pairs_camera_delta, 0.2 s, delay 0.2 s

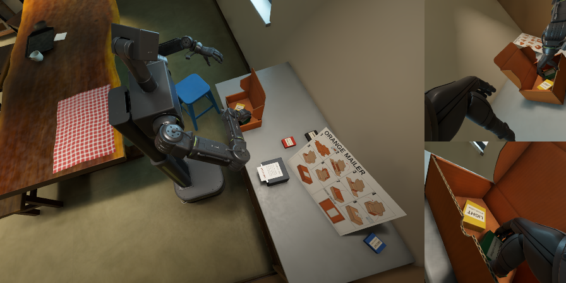R 193 -145 1267, 21 37 90, 75 -66 10, 49, tips 13 9 104, 18 70 105, 4 71 105, -11 71 102, -23 67 92. L 17 -481 1234, 54 49 69, -77 -4 63, 78, tips 13 6 105, 17 -84 106, 3 -85 105, -11 -85 102, -23 -84 88. Base. Camera 1119, -14 -42 -89

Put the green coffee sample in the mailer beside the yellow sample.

R: position x=+0 y=+1 z=-1 grip=+1 thumb thumb_x=+0 thumb_y=-1 thumb_z=+0 index index_x=+0 index_y=+1 index_z=+0 middle middle_x=+0 middle_y=+1 middle_z=+0 ring ring_x=+0 ring_y=+1 ring_z=+0 little little_x=+0 little_y=+1 little_z=+0 | L: position x=+0 y=+0 z=+0 rotation rx=+0.1 ry=+0.0 rz=+0.0 grip=+1 thumb thumb_x=+0 thumb_y=+0 thumb_z=+0 middle middle_x=+0 middle_y=+0 middle_z=+1 ring ring_x=+0 ring_y=+0 ring_z=+0 little little_x=+0 little_y=+0 little_z=+0 | base forward=+0 left=+0 turn_left=+0.0
